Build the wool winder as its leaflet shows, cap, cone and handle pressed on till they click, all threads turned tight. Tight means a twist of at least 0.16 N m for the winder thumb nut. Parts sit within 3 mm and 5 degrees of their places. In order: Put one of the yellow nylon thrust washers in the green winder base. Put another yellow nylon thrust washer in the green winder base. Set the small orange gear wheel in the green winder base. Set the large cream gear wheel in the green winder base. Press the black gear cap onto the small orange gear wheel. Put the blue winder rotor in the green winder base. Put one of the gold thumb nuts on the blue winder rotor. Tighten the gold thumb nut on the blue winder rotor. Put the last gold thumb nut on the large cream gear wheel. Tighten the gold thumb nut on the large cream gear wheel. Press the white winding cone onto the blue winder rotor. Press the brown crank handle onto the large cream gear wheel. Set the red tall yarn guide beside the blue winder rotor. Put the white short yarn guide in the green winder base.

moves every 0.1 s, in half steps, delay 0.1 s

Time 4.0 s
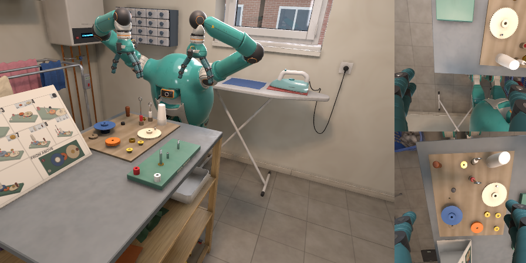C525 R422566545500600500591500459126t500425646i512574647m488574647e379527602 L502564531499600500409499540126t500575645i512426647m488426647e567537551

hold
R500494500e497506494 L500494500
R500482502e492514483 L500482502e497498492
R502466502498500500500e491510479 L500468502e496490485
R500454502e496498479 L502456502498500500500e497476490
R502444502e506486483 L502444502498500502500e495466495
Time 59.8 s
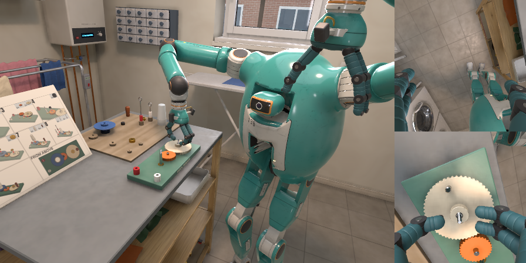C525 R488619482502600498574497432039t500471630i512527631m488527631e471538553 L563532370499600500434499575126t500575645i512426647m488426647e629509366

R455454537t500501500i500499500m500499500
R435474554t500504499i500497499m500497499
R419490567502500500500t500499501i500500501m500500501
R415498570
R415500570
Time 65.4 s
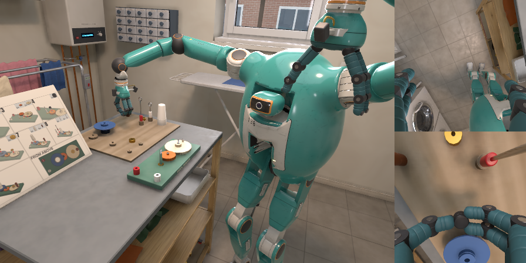C525 R418614540499600500572500430011t500485629i512513631m488512630e481534572 L563532371499600500434499575126t500575645i512426647m488426647e629508366

R559458427
R564472421t500512494i500487493m500490495e502482498
R567484417t500511494i500488493e497488492
R567492416t500510495m500491495e490498485
R567498416i500489493e486502480
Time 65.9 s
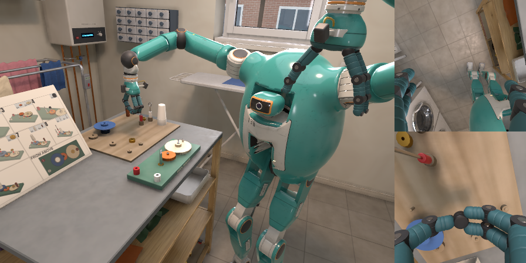C525 R435605519499600500572500430011t500484629i512513631m488512630e483528573 L563532370499600500434499575126t500575645i512426647m488426647e629509366

R567500417e481504472
R569500416
R569502414
R567500414
R567498416
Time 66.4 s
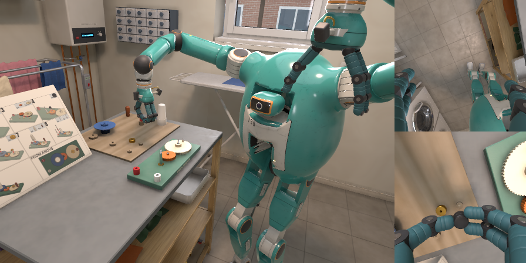C525 R453605496500600500572500430011t500484629i512513631m488512630e478530566 L563532371499600500434499575126t500575645i512426647m488426647e629509366

R569500418
R569502418e474508430
R567506416e476508420
R564514419e480512419
R555534432500500498500e483524427
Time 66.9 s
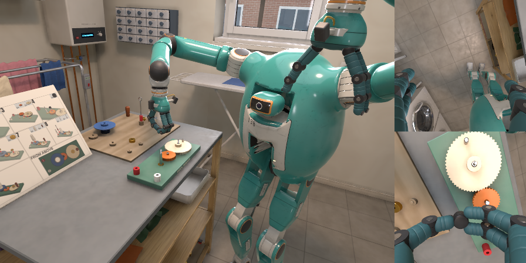C525 R471606473500600500572500430011t500484629i512513631m488512630e471533548 L563532371499600500434500575126t500575645i512426647m488426647e629509366

R540548451
R524548473
R507532489t500509496
R502518498
hold
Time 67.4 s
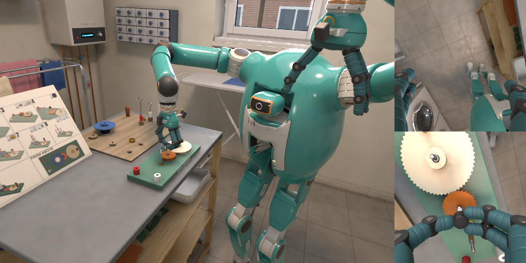C525 R479616463500600500572500430011t500484629i512513631m488512630e468539535 L563532370499600500434499575126t500575645i512426647m488426647e629509366

hold
hold
R500502500t500510494i500491495m500493496
R498506500498500498500
R498510500496500498500
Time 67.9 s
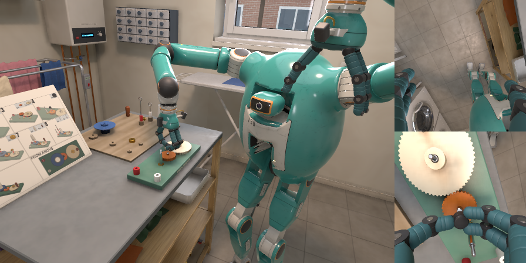C525 R479617463501600500572499430010t500485628i512512631m488511630e468540535 L563532370499600500434499575126t500575645i512426647m488426647e629509366

R498510500496500498500
R500512500
R498512500498500498500
R498512500496500498500
R498510500496500498500
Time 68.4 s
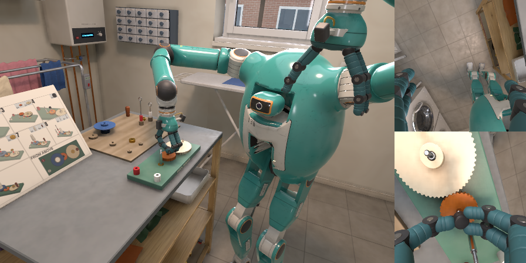C525 R478620463503600497572496430009t500486628i512512631m488511630e467542536 L563532370499600500434499575126t500575645i512426647m488426647e629509366

R500510500
R500512500
R500512500
R500512500
R500512500
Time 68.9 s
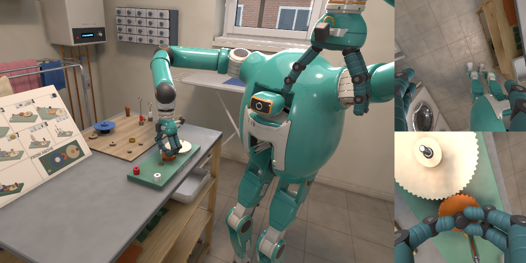C525 R478623463504600496572494431009t500486628i512512631m488511630e467543536 L563532370499600500434499575126t500575645i512426647m488426647e629509366

R500512500
R500512500i500490495m500492496
R500516500t500511495i500488494m500491495
R500518500500500498500t500512493i500487493m500490494
R500518502t500513493m500489494
